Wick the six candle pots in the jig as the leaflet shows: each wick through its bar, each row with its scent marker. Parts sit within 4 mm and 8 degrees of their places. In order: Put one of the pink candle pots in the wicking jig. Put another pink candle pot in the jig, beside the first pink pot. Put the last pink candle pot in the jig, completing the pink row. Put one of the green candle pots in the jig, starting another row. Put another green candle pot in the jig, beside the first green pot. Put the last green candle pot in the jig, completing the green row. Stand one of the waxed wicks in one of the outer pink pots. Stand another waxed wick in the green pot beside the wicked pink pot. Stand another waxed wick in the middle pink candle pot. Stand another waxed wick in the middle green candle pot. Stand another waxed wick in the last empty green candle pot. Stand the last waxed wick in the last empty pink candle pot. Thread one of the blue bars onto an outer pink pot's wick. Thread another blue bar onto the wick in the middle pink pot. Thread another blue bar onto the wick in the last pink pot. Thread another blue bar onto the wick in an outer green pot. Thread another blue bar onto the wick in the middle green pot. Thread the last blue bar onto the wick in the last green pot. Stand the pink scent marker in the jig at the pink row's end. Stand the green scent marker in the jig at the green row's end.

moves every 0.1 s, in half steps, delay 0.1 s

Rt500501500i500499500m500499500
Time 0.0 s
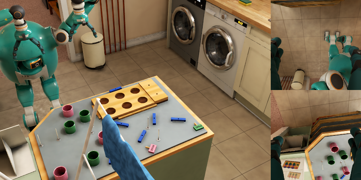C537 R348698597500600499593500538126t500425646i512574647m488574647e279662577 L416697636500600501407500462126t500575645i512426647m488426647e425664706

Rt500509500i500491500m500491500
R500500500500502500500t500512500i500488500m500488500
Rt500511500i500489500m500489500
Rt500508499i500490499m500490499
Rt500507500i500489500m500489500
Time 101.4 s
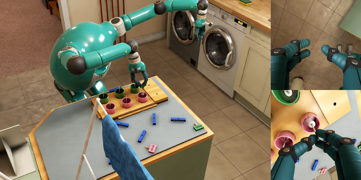C537 R500741575521597490598478495000t500495646i512508647m488505647e426683539 L599739704500600500439500420021t500519645i512481647m488482646e534697736

R500536500
R500528500
R500520500
R500510500
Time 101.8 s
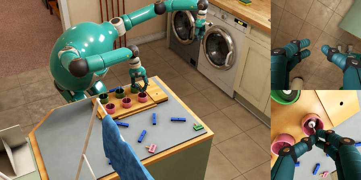C537 R500747575521597489598479496000t500495646i512508647m488505647e427685538 L599739704500600500439500420021t500519645i512481647m488482646e534697736

R500504500
hold
hold
R500504500498500501500
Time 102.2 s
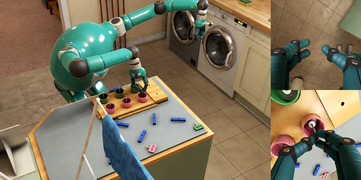C537 R500748575521597489598479496000t500495646i512508647m488505647e427686538 L599739704500600500439500420021t500519645i512481647m488482646e534697736

R500508500
R500510500
R500508500
R500506500
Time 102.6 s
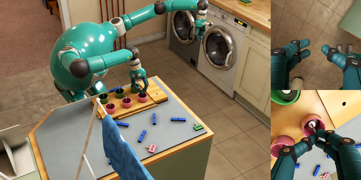C537 R500749575521597489598479496000t500495646i512508647m488505647e428686538 L599739704500600500440500420021t500519645i512481647m488482646e534697736

R500504500
R500506500
R500508500
hold
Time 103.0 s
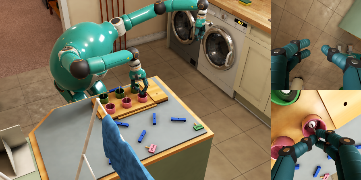C537 R500751575521597489598479496000t500495646i512508647m488505647e428687538 L599739704500600500440500420021t500519645i512481647m488482646e534697736

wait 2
Rt500501500i500499500m500499500
Rt500499500i500499500m500499500
Rt500498500i500502500m500502500
Rt500497500i500503500m500503500
Rt500496500i500505500m500505500
Rt500491500i500508500m500508500
Rt500484500i500515500m500515500
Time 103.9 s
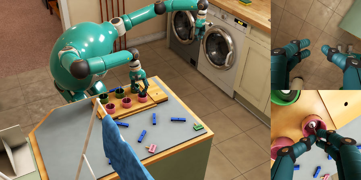C537 R500751575521597489598479496001t500491646i512511647m488508647e428687538 L599739704500600500440500420021t500519645i512481647m488482646e534697736

Rt500485500m500515500
Ri500508500
Rt500495499
hold
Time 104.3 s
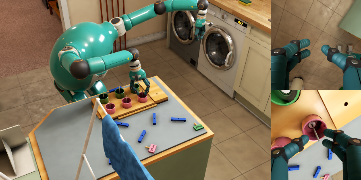C537 R500751575521597489598479496030t500476646i512524647m488523647e428687538 L599739704500600500439500420021t500519645i512481647m488482646e534697736

hold
R500498500
R500496500i500500499
R500488500
R500478500
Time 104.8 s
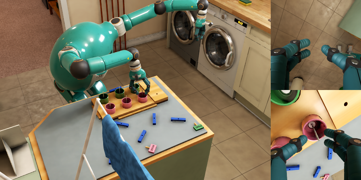C537 R500750575520597489598479496032t500475645i512523647m488524647e428687538 L599739704500600500439500420021t500519645i512481647m488482646e534697736

R500464500
R500452500e495474510
R508454487
R519472462501500502500
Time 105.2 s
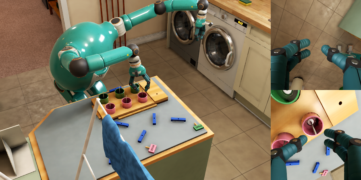C537 R500742575521597489598479496032t500475645i512524646m488524647e427683539 L599739704500600500439500420021t500519645i512481647m488482646e534697736

R528492438504500505500
R536504423504498507500
R539514418505498509500
R539522420507498508500
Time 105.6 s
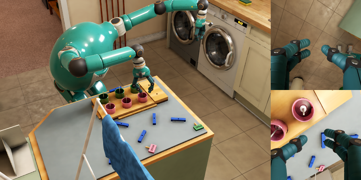C537 R507740561516598492599483496032t500475645i512524646m488524647e428686538 L599738704500600500439500420021t500519645i512481647m488482646e534697736

R538532423507498508500
R534546428505498509500e532524507
R526556443505500509500e532528507
R517560463504500505500e521532501
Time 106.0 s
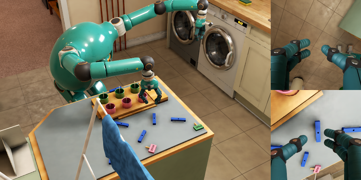C537 R514748546509600498600491497032t500475645i512524646m488524647e435693539 L599738704500600500440500420021t500519645i512481647m488482646e534697736

R510556478501500504500
R505540488501500502500
R501522497
R500508500
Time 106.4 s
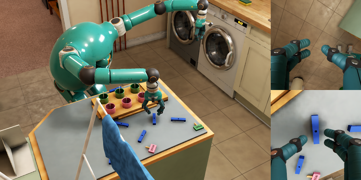C537 R516759541506600500600494496032t500475645i512524646m488524647e437698539 L599739704500600500440500420021t500519645i512481647m488482646e534697736

hold
hold
R502514499t500504500i500496500m500494499
R504530499
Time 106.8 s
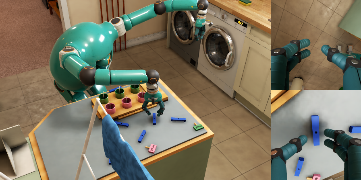C537 R516759541506600500600494496032t500475645i512524646m488524647e437698539 L599738704500600500440500420021t500519645i512481647m488482646e534697736

R503536497t500504500i500496500
R501532497t500504500i500496500m500495500
R500522500t500504500i500496500m500496500
R499514503t500504500i500496500m500496500
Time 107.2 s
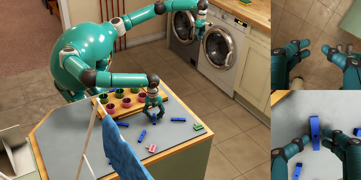C537 R516766541506600500600494496022t500480645i512519646m488517646e438701538 L599739704500600500439500420021t500519645i512481647m488482646e534697736

R501506502t500504500i500496500m500496500
R500502500t500504500i500496500m500496500
Rt500504500i500496500m500496500
Rt500499500i500496500m500501500
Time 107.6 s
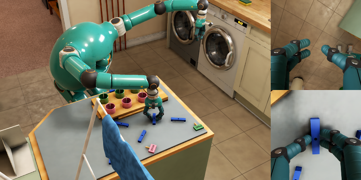C537 R516768541506600500600494496014t500484645i512515646m488514647e438702538 L599739704500600500439500420021t500519645i512481647m488482646e534697736

Rt500503499i500498499m500497499
Rt500507497i500495498m500494498
R500488500500502500500t500512495i500494497m500491497
R500472500500506500500i500493497m500492497
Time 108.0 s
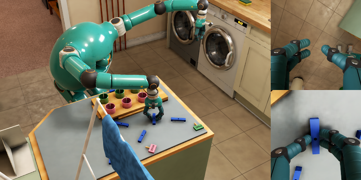C537 R516768541506600500600494496012t500484645i512514646m488513646e438701538 L599739704500600500439500420021t500519645i512481647m488482646e534697736

R498450507501520502500
R494438514501536502500m500492497e499462509
R490432528500550500500e492454509
R484436541501558502500e488456508
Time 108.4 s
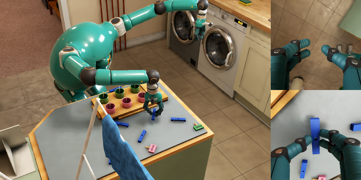C537 R515756543506600499597494477011t500485645i512514646m488513646e437694540 L599739704500600500439500420021t500519645i512481647m488482646e534697736

R479446553501560502500
R475460559501560502500
R473472566500560500500
R470478571500560500500
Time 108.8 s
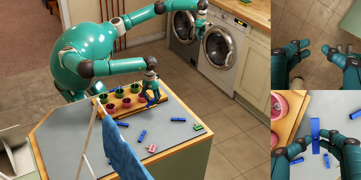C537 R511746555504600496578494437011t500485645i512514646m488513646e435687541 L599739704500600500440500420021t500519645i512481647m488482646e534697736

R470486569500554500500e495472510
R472492564500546500500e497474511
R480496549500532500500
R487498531501518502500
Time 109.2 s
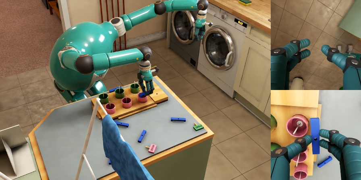C537 R505743569503600494550493414011t500485645i512514646m488513646e434682543 L599739704500600500439500420021t500519645i512481647m488482646e534697736

R494500514501508502500
hold
R500500500502500499500
R500500500
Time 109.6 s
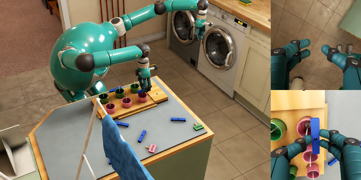C537 R504743572502600494545494411011t500485645i512514646m488513646e434682543 L599739704500600500439500420021t500519645i512481647m488482646e534697736

R499500503500500500500
R491504518498498501500
R485506530496496501500
R488506523
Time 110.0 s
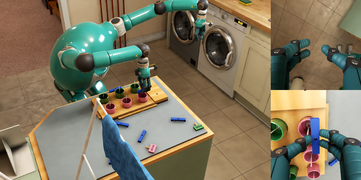C537 R502744574502600494546493411011t500485645i512514646m488513646e435681544 L599739704500600500439500420021t500519645i512481647m488482646e534697736

R494508508
R498510501
R500512500
R500516500
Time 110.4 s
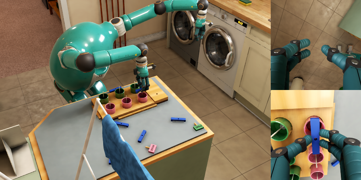C537 R501745576502600493546493412011t500485645i512514646m488513646e435682544 L599739704500600500440500420021t500519645i512481647m488482646e534697736

R500522500
R500528500
R500532500
R500528500
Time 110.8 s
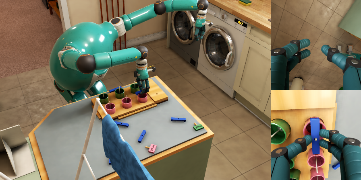C537 R501750576502600493546493412011t500485645i512514646m488513646e436684543 L599739704500600500440500420021t500519645i512481647m488482646e534697736

R500522500e503500501
R500512500e501496502
hold
hold
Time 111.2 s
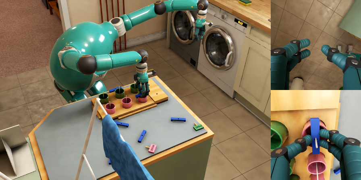C537 R501754577502600493547493412011t500485645i512514646m488513646e436684543 L599738704500600500440500420021t500519645i512481647m488482646e534697736

Rt500505499i500496499m500496499
R500498500t500501500i500500501m500499500
R500494500t500499500i500502500m500502500
R500490500t500497500i500503500m500503500
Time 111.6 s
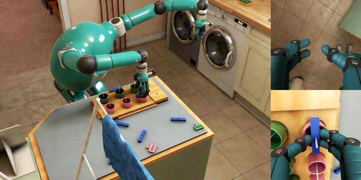C537 R501754577502600493546493412013t500484645i512515647m488514647e436684543 L599739704500600500439500420021t500519645i512481647m488482646e534697736

R502478499t500496499i500504499m500504499
R502464499t500492500i500508500m500509500
R500450500t500494500
R497444497
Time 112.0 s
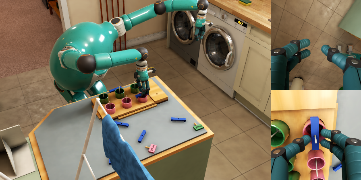C537 R501748576502600493546493412024t500478645i512520646m488519646e435682544 L599739704500600500439500420021t500519645i512481647m488482646e534697736

R483460472500508500500t500498500
R466480446500518500500
R451496427500528500500i500501500
R447504420502534499500e427504469
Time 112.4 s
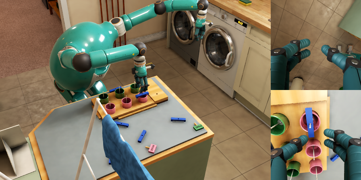C537 R496741569502600493538493408031t500475645i512523647m488524647e426681540 L599739704500600500439500420021t500519645i512481647m488482646e534697736

R449510420502538499500
R451510426500538500500
R453514427500538500500
R454520429500538500500
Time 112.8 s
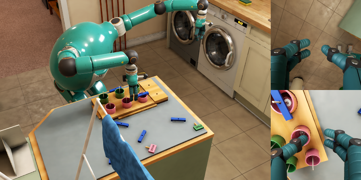C537 R485743552501600493511493401032t500475645i512524647m488524647e411684534 L599739704500600500440500420021t500519645i512481647m488482646e534697736

R454530429500536500500
R455538433500536500500
R461548443501532502500e462516491
R471554457500526500500e475512495
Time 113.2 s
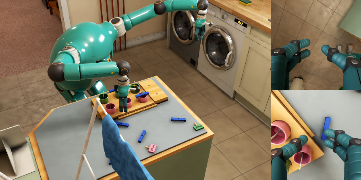C537 R475750537499600494484494401032t500475645i512524647m488524647e401688531 L599738704500600500440500420021t500519645i512481647m488482646e534697736

R484548476500518500500
R493536490498510501500
R499518498498504501500
hold
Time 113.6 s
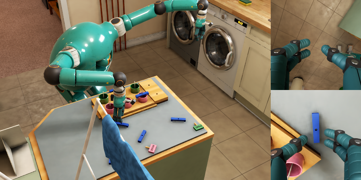C537 R472759532498600494472494404032t500475645i512524647m488524647e399690531 L599738704500600500439500420021t500519645i512481647m488482646e534697736

R500500500
hold
R500502500t500503500i500496500m500495500
R501514497t500504500i500495500
R504528494i500495500m500495500
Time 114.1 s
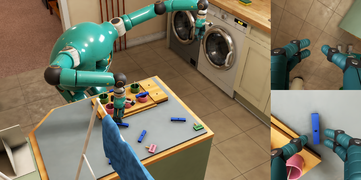C537 R472760532498600494472494404027t500477645i512522647m488521647e399690531 L599738704500600500440500420021t500519645i512481647m488482646e534697736

R503534495t500504500i500495500m500495500
R501532497t500504500i500495500m500495500
R500524500t500504501i500495500m500495500
R500514500t500504501i500495500m500494500
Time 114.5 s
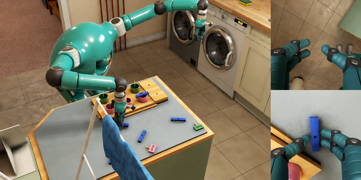C537 R473767531498600494472494404017t500482645i512516647m488516647e401692530 L599739704500600500440500420021t500519645i512481647m488482646e534697736

Rt500504500i500495500m500494500
R500502500i500495500m500494500
Rt500503499i500498499m500498499
Rt500507497i500496498m500495497
Rt500511496i500493497m500492496
R500498500t500512495i500492497m500491496
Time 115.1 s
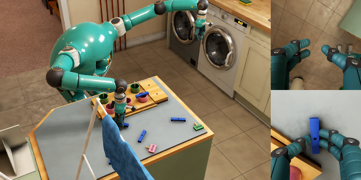C537 R473768531498600494472494404012t500484646i512513647m488513647e401693530 L599739704500600500439500420021t500519645i512481647m488482646e534697736

R500488500500498500500
R501472502500494500500
R502450506500484500500i500492497
R505434515502472499500
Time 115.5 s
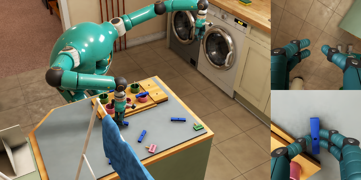C537 R473762532498600494478494403011t500485645i512513647m488513647e400691530 L599739704500600500439500420021t500519645i512481647m488482646e534697736

R512424536502458499500
R517424558500446500500e512470511
R523440577500442500500e527470512
R526458586500442500500e535476512
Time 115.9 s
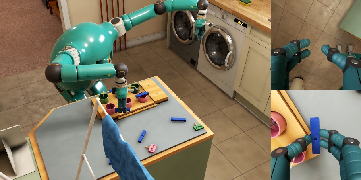C537 R476746543501600494515494401011t500485645i512513647m488513647e402686532 L599738704500600500440500420021t500519645i512481647m488482646e534697736

R523476585500452500500e539482511
R520486575500462500500e537484511
R515496554500476500500
R510498532502488499500
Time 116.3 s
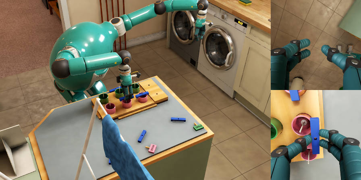C537 R481743559503600494543493410011t500485645i512513647m488513647e410682534 L599739704500600500440500420021t500519645i512481647m488482646e534697736

R505500515502494499500
hold
R500500500
hold
R499500503
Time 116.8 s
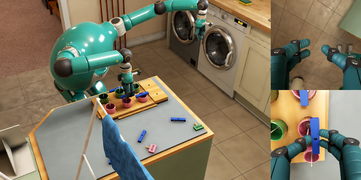C537 R481743561503600494545494411011t500485645i512513647m488513647e411682535 L599739704500600500439500420021t500519645i512481647m488482646e534697736

R490504514
R485506524500498500500
R487506519
R496508508500498500500
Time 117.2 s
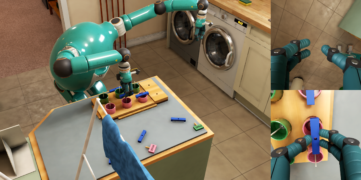C537 R479744565503600494546493411011t500485645i512513647m488513647e410682535 L599738704500600500440500420021t500519645i512481647m488482646e534697736

R500510500
R500512500
R500516500
R500522500
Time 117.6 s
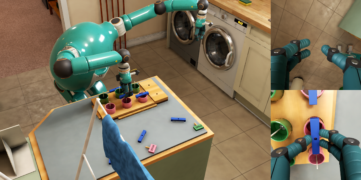C537 R479747565503600494546494412011t500485645i512513647m488513647e411683534 L599739704500600500440500420021t500519645i512481647m488482646e534697736

R500528500
R500532500
R500528500
R500522500
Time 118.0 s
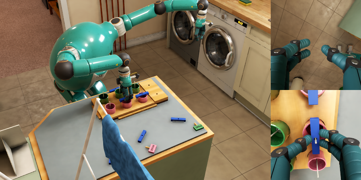C537 R479753565503600494546494412011t500485645i512513647m488513647e411685534 L599739704500600500440500420021t500519645i512481647m488482646e534697736

R500512500
hold
hold
Rt500508497i500493497m500493497 L484500490t500505500i500496499m500495500
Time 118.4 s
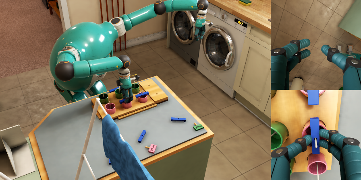C537 R479754565503600494546493412011t500485645i512513647m488513647e412686533 L599739704500600500439500420021t500519645i512481647m488482646e534697736

R500498500t500503499i500498499m500498499 L467500477t500513500i500488499m500487500
R500494500t500499500i500501500m500501500 L448500462500502500500t500521500i500480500m500479501
R500490500t500498500i500502500m500502500 L432500451500504500500t500526500i500474500m500474500
R500478500t500497500i500503500m500503500 L419500444500504500500t500525500i500474500m500474500
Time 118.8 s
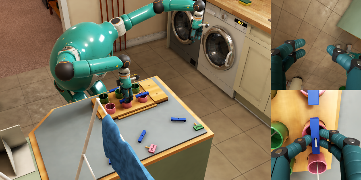C537 R479753565503600494546493412015t500483646i512515647m488514647e411686533 L589739697500600501438501421057t500538646i512464647m488464647e531696741

R500464500t500496500i500504500m500504500e494482506 L413498440499504503500
R500450500t500492500i500509500m500509500 L411500438499504503500
R503444495t500494500 L412500436501506502500
R513460469500492500500 L412500436m500499500
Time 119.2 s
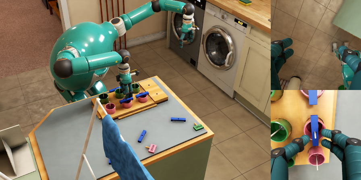C537 R479743564503600494546493412028t500476646i512521647m488521647e410682535 L570739684501600501436501423091t500555646i512447646m488446647e529695744

R524480438500484500500 L412500436499504503500e501488491
R531496414500478500500 L412500436498506501500
R536502404500470500500 L410498436500506500500
R537508400500466500500 L411500438501506502500
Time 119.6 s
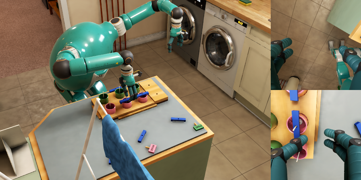C537 R485741548504600496560494420032t500475646i512524647m488524647e410685534 L551739670501600501433501426091t500555646i512446646m488446647e530693741

R538512402498464501500e518512498 L413500438499506503500
R536516402497462499500 L413500438499506503500
R536520404497462499500 L413500438501506502500
R534530405497464499500 L413502438501506502500
